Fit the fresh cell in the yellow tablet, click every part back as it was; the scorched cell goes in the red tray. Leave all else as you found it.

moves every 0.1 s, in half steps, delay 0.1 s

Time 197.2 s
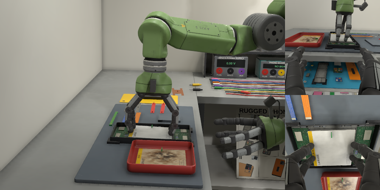C513 R505587514497600497600503492087t518449647i518551647m482551647r482447647e581526538 L550588501402517507508500600126t518574647i518426647m482426646r482574647e598538432

R502502500
R504500502
R506500504
R504502502502500498500
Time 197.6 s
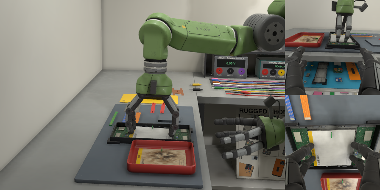C513 R506588515497600497600503492087t518449647i518551647m482551647r482447647e581526539 L550588501402517507508500600126t518574647i518426647m482426646r482574647e598538432

R502502500504500496500
R500504500
R500502500502500498500
R502502500
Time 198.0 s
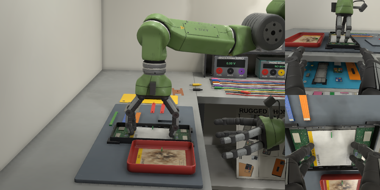C513 R506588515499600499600501492087t518449647i518552647m482551647r482447647e580526538 L550588501402517507508500600126t518574647i518426647m482426646r482574647e598538432

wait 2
R502500500t500509500i500486500m500486500r500516500
Rt500501500i500501500m500501500r500500499
Rt500499500r500499500
Rt500498500i500502500m500502500r500498500
Rt500497500i500503500m500503500r500497500
Rt500496500i500504500m500504500r500497500
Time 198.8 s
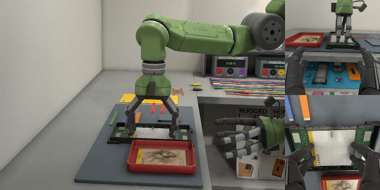C513 R506588515500600499600500492088t518448647i518552647m482552647r482445646e580525538 L550588501402517507508500600126t518574647i518426647m482426646r482574647e598538432

Rt500492500i500507500m500507500r500495500
Ri500508500m500508500r500497500
R502498500t500494499m500507499
R502494500t500499499
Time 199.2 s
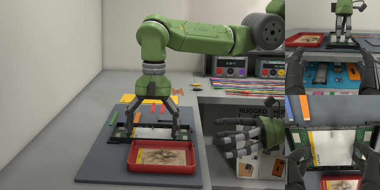C513 R506588515499600499600500492103t518440647i518559647m482558647r482441647e580525538 L550588501402517507508500600126t518574647i518426647m482426646r482574647e598538432

R502490500t500502500i500501500
R502486500i500498500m500499500
R502490500m500497500
Ri500498500
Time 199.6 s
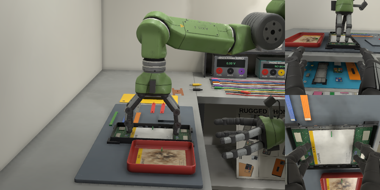C513 R506587515499600499600501492103t518441647i518560647m482561646r482441646e580525538 L550588501402516507508500600126t518574647i518426647m482426646r482574647e598538432

hold
hold
R502480512t500504500i500495500m500493500r500506500
R503466526t500510500i500489500m500488500r500512500
R505470548t500510500i500488500m500487500r500512500
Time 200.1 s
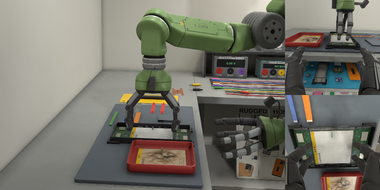C513 R506584516499600499600501492096t518444647i518556647m482555646r482445646e580525538 L550588501402517507508500600126t518574647i518426647m482426646r482574647e598538432

R505484566t500508500i500488498m500487495r500512496
R504494576t500505500i500488492m500487490r500512490
R504498578t500505499i500487487m500487486r500513485
R504500578t500506495i500488487m500489489r500511488
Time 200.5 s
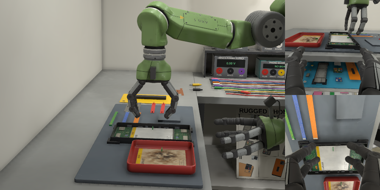C513 R506581530499600499600501492069t518454647i518539642m482537639r482462640e582524542 L550588501402516507508500600126t518574647i518426647m482426646r482574647e598538432

R506500578t500508491i500490492m500490494r500511494
R506500578t500509488i500490496m500490498r500510498
R506498578t500511489i500491499m500489500r500512500
R504498578t500509493i500488500m500493500r500507500
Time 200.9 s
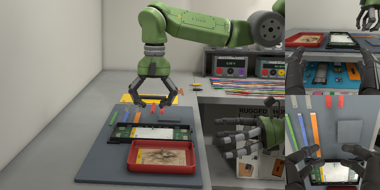C513 R507581546499600499600501492044t518466635i518525631m482524631r482476631e584524546 L550588501402517507508500600126t518574647i518426647m482426646r482574647e598538432

R504500576t500508497i500495500m500495500r500505500
R504500576502498500500t500507499i500495500m500496500r500504500
R506500578t500510500
R506498578t500503499i500495498m500496498r500504498
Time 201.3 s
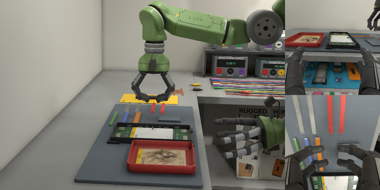C513 R507581563499600499600500493025t518477631i518517631m482517631r482483631e584524550 L550588501402517507508500600126t518574647i518426647m482426646r482574647e598538432

R506498576t500510495i500482490m500482490r500518490
R504500576502500500500t500503500i500499500m500500501r500500501
R504508572t500506499i500495498m500495498r500505498
R503526554t500500502i500509504m500508504r500492504
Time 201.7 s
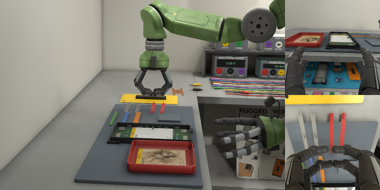C513 R508582579500600499600500493008t518485629i518509627m482509628r482491628e582523555 L550588501402517507508500600126t518574647i518426647m482426646r482574647e598538432

R503544532
R504544512502500500500i500506503
R502532502t500499501m500503501
R502516496
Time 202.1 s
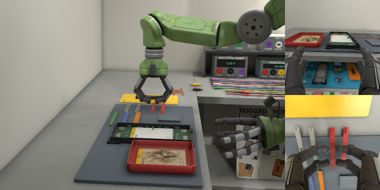C513 R508590586500600499600500493014t518485630i518515630m482515630r482485630e580524558 L550588502402517507508500600126t518574647i518426647m482426646r482574647e598538432

hold
hold
hold
R502506500
R502512500
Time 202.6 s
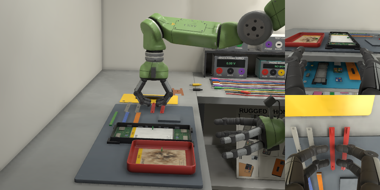C513 R508591585500600500600500493015t518484631i518515631m482515630r482485630e580525558 L550588501402517507508500600126t518574647i518426647m482426646r482574647e598538432

R502514498
R502512498
hold
hold
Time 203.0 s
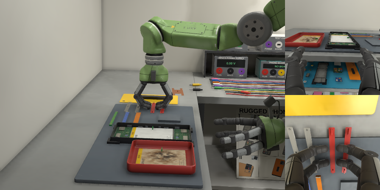C513 R508594585500600500600500493015t518485630i518515630m482515630r482485630e580525558 L550588502402517507508500600126t518574647i518426647m482426646r482574647e598538432

hold
R502504500t500503500i500498500m500498500r500502500
Rt500506500i500495500m500495500r500505500
hold
Rt500504500i500495500m500495500r500505500
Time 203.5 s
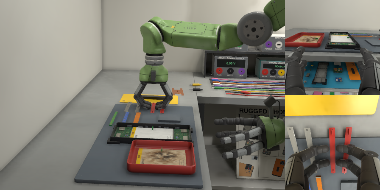C513 R508594585500600500600500493009t518489630i518513630m482513630r482488630e580525558 L550588501402516507508500600126t518574647i518426647m482426646r482574647e598538432

Rt500500501i500498500m500495500r500505500
Rt500499499i500499499m500499499r500501499
R502500498t500501498i500496497m500496497r500504497
R502494498t500502498i500495497m500495497r500505497
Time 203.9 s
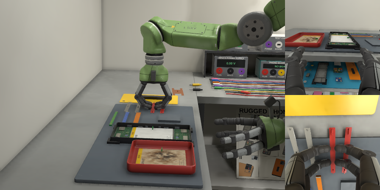C513 R508594585500600500600500493007t518489630i518512630m482512630r482489631e580525558 L550588501402516507508500600126t518574647i518426647m482426646r482574647e598538432

R502486500
R502480498
R504470488
R505464470
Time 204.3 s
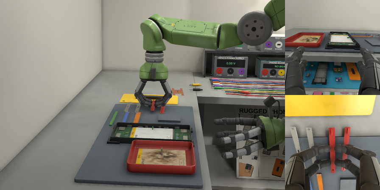C513 R508591585500600500600500493007t518489630i518512630m482512630r482489631e580525558 L550588502402517507508500600126t518574647i518426647m482426646r482574647e598538432

R507472436e516492478 Le500502500
R508484404
R510494386498500500500
R511496384
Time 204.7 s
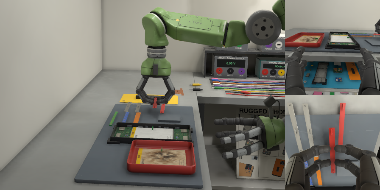C513 R510586570500600500600500493007t518489630i518512630m482512630r482489631e584524553 L550588502402516507508500600126t518574647i518426647m482426646r482574647e598538432

R511498382496502500500
R511500382
R511500382
R511500382496500500500
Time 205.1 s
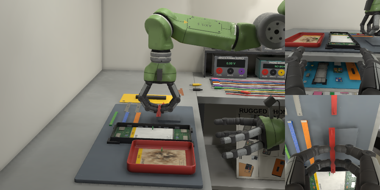C513 R512586545499600499600500492007t518489630i518512630m482512630r482489631e589526547 L550588501402516507508500600126t518574647i518426647m482426646r482574647e598538432

R510500388
R508500396
R508502412
R506504430496500500500
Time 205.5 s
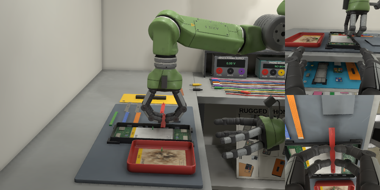C513 R514586523500600498600500492007t518489630i518512630m482512630r482489631e589526542 L550588501402517507508500600126t518574647i518426647m482426646r482574647e598538432

R505510454
R503512474
R502508490
hold
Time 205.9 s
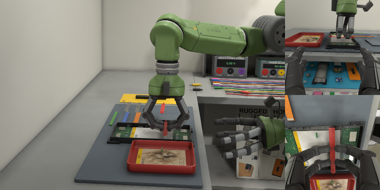C513 R514589514500600497600500492007t518489630i518512630m482512630r482489631e588527540 L550588501402517507508500600126t518574647i518426647m482426646r482574647e598538432

hold
hold
hold
R502502500
R502504500
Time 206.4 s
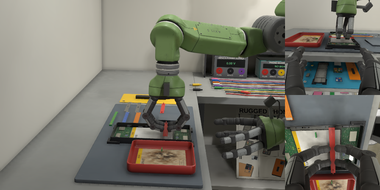C513 R514589514500600497600500492007t518489630i518512630m482512630r482489631e588527540 L550588501402517507508500600126t518574647i518426647m482426646r482574647e598538432

R502504502
R502504502
R502504502
hold
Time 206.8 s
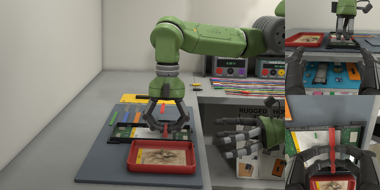C513 R514590514500600497600500492007t518489630i518512630m482512630r482489631e588528540 L550588501402517507508500600126t518574647i518426647m482426646r482574647e598538432

R502500502
R502500502
hold
R502502502
R502502502502500500500
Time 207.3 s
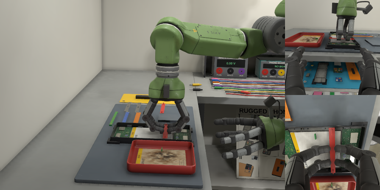C513 R514590514500600497600500492007t518489630i518512630m482512630r482489631e588528540 L550588501402517507508500600126t518574647i518426647m482426646r482574647e598538432

R502504500504500500500
R502504500504500500500
hold
R502502500502500500500
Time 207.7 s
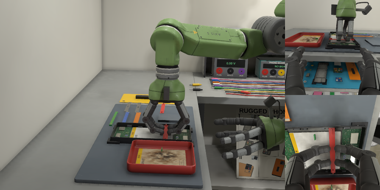C513 R514591514500600499600500492007t518489630i518512630m482512630r482489631e588528540 L550588501402517507508500600126t518574647i518426647m482426646r482574647e598538432

R502504500502500500500
R502504500502500500500
R500502500
hold
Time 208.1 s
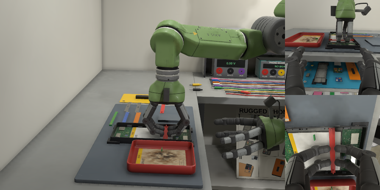C513 R515592514500600500600500492007t518489630i518512630m482512630r482489630e587528539 L550588501402517507508500600126t518574647i518426647m482426646r482574647e598538432

hold
R502500500
hold
Rt500502499i500497499m500496498r500504498
Rt500501500i500499500m500499500r500502500
Rt500499500i500501500m500501500r500499500
R502498500t500498500i500502500
Rt500497500i500503500m500503500r500497500
R502496500t500497500i500503500m500503500r500496500
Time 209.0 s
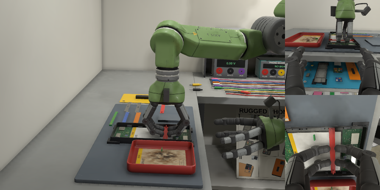C513 R515592514500600500600500492008t518488630i518512630m482512630r482489630e587528539 L550588501402517507508500600126t518574647i518426647m482426646r482574647e598538432

R502494500
R502492500
R500492500t500499500
hold
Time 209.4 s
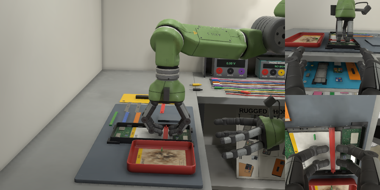C513 R515591514500600500600500492014t518485630i518515630m482515630r482485631e587528539 L550588501402517507508500600126t518574647i518426647m482426646r482574647e598538432

hold
hold
Rt500505500i500495500m500495500r500505500
R504498500
Ri500495500m500495500r500505500
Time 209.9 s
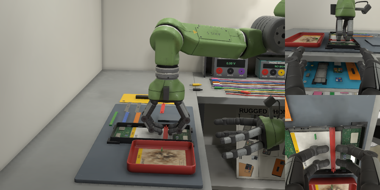C513 R514591514500600500600500492010t518487630i518513630m482513631r482487631e587527539 L550588501402517507508500600126t518574647i518426647m482426646r482574647e598538432

R502500500t500503500i500495500m500495500r500505500
R502504500t500503500i500495500m500495500r500505500
R502506500t500503500i500495500m500495500r500505500
R502508500t500504500i500496500r500504500
